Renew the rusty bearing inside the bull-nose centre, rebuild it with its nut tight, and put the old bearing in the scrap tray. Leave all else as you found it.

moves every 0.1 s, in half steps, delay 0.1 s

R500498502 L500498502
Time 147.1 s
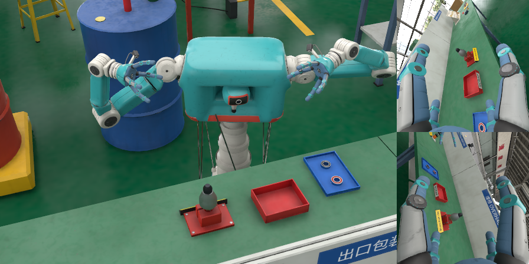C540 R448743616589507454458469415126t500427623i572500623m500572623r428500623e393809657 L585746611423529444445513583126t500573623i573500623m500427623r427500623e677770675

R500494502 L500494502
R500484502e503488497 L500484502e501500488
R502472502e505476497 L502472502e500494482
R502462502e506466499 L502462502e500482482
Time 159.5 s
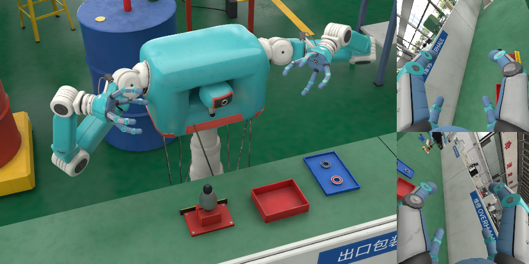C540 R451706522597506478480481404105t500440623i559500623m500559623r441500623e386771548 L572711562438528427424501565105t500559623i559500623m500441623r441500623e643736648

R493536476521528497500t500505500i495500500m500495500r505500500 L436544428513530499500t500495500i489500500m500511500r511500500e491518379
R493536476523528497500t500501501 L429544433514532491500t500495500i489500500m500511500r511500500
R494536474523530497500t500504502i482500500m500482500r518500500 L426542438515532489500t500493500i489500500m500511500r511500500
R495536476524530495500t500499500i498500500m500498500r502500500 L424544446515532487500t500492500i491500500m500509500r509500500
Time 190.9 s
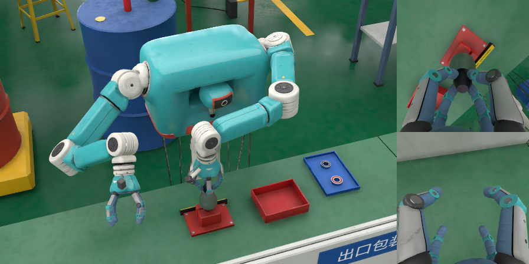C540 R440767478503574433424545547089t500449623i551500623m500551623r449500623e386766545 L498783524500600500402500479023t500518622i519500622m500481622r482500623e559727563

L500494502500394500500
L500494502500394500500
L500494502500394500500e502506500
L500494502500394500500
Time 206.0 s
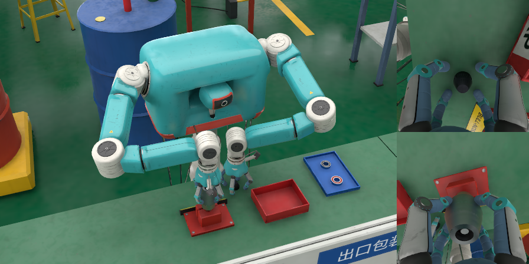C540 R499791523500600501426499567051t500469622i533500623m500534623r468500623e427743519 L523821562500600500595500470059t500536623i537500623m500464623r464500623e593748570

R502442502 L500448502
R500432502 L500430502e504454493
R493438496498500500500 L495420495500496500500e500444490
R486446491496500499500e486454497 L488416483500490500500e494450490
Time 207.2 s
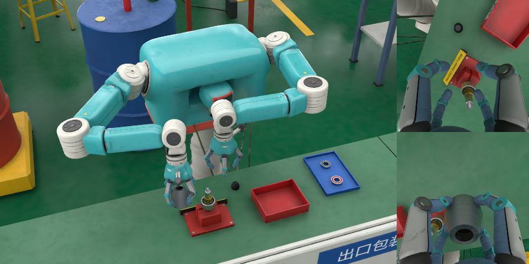C540 R476773501505595470425524562051t500469622i533500623m500534623r468500623e402727524 L511778542500600501600500505059t500536623i537500623m500464623r464500623e580723564

R429492435471498493500 L453494428498476500500
R430490437473498494500 L461512438498480500500
R442490448476500497500 L473524457498486500500
R461492462482500498500 L488526479
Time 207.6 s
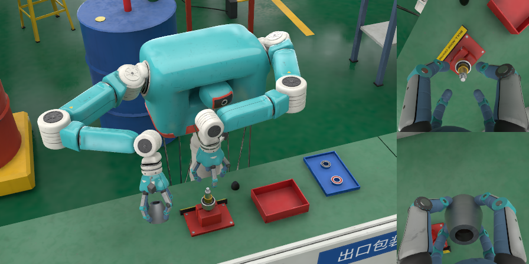C540 R460772485509586450426540554051t500469622i533500623m500534623r468500623e386726534 L500776527500600501597500524059t500536623i537500623m500464623r464500623e563722563

R480492481490500498500t500533482i455501470r545501469 L497520493498498502500
R493492494496500499500 L502508500
hold
R499496504
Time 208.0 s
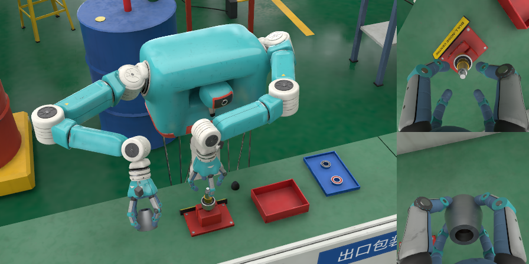C540 R454771479510581442426545550051t500469622i533500623m500534623r468500623e382725537 L498781523500600500596500527059t500536623i537500623m500464623r464500623e559724563

L500498502
L500488502
L500472502
L507462504498504498500
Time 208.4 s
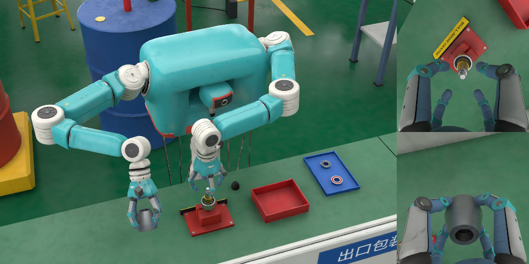C540 R454772479510581442426545550051t500469622i533500623m500534623r468500623e382725537 L498780523500600500596500527059t500536623i537500623m500464623r464500623e559724563

Ri455501470r545501469 L519466504495514497500
Ri455501470r545501469 L529478507489524495500
Ri455501470r545501469 L539490507487530495500
Ri455501470r545501469 L544496506485532494500
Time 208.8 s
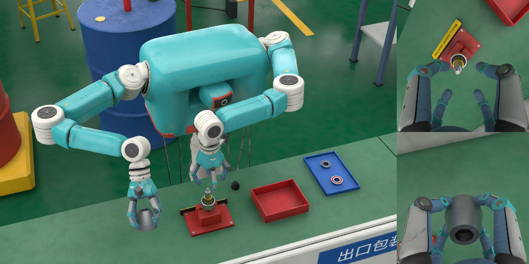C540 R454771479510581442426545550051t500469622i533500623m500534623r468500623e382725537 L502774524502600495599499517059t500536623i537500623m500464623r464500623e564720563

Ri455501470r545501469 L544496506485532494500
Ri455501470r545501469 L543496508485532494500
Ri455501470r545501469 L543496508485532493500
R508494510502500500500i455502470r545501469 L543496508485532493500
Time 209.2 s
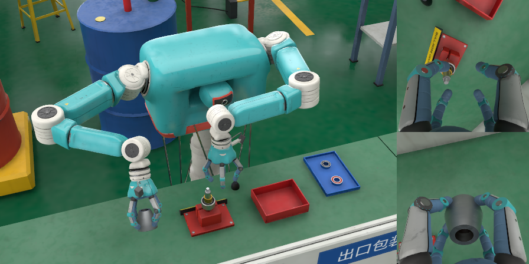C540 R454771479510581442426545550051t500469622i533500623m500534623r468500623e382725537 L512774524503599483600496493059t500536623i537500623m500464623r464500623e576718564

R519494523508500502500i455502470r545502469 L544496506485532494500
R538494539516500504500i455502470r545502469 L546498506485532494500
R556494558521500505500i455502470r545502469 L546498506485532494500
R568494569527500506500i455502470r545502469 L544496506485532493500
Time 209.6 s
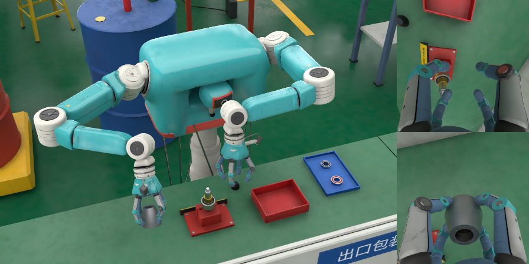C540 R459772484509585448426541553051t500469622i533500623m500534623r468500623e385726534 L522774525502596471594489469059t500536623i537500623m500464623r464500623e588717567

R573496574529500507500i455502470r545502469 L544496506485532493500
R575496577531500507500i455502470r545502469 L543498508485532494500
R575496577532500505500i455502470r545502469 L543498508485532494500
R577496577530500505500i455502470r545502469 L544496506485532494500
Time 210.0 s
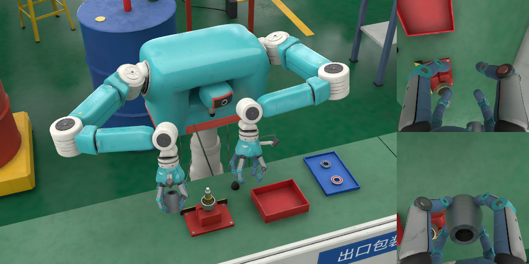C540 R475772499505595468424525560051t500469622i533500623m500534623r468500623e400728525 L532774525498592461583480449059t500536623i537500623m500464623r464500623e600716572

R575496577529500507500i455502470r545502469 L540496505487530493500
R571498574529500507500i455502470r545502469 L534496506489524495500
R565504566530500505500i455502470r545502469 L523498505491516496500
R546510550522500503500i455502470r545502469 L514498503495510497500
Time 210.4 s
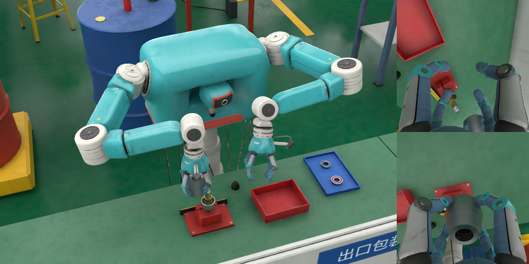C540 R494773518501600493424505564051t500469622i533500623m500534623r468500623e424732518 L541773526491587452568470433059t500536623i537500623m500464623r464500623e612717579

R522518528i455502470r545502469
R508516512i455502470r545502469
R501506504500500500500i455502470r545502469
Ri455502470r545502469
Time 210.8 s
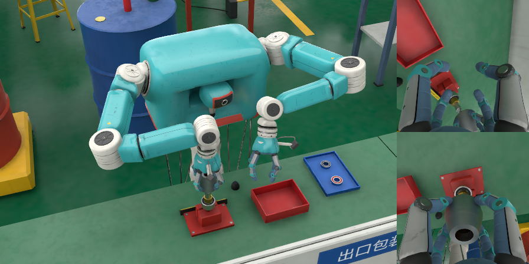C540 R499777523500600500424500565051t500469622i533500623m500534623r468500623e427734518 L542774526490587451566469431059t500536623i537500623m500464623r464500623e613717580

Ri455502470r545502469
Ri455502470r545502469
R498498502i455502470r545502469
R498508502i455502470r545502469
R498516502i455502470r545502469
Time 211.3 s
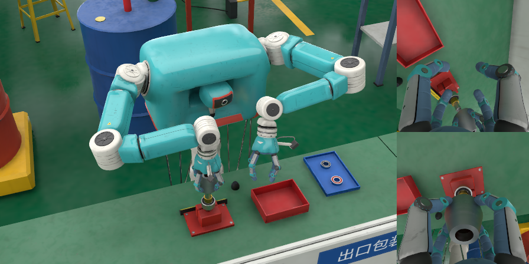C540 R499778523500600500424500565051t500469622i533500623m500534623r468500623e427735518 L542773526490587451566469432059t500536623i537500623m500464623r464500623e613717580

R500520502i455502470r545502469
R499518504i455502470r545502469
R499516504t500533483i455502470r545502469
R500510502500492500500i455502470r545502469
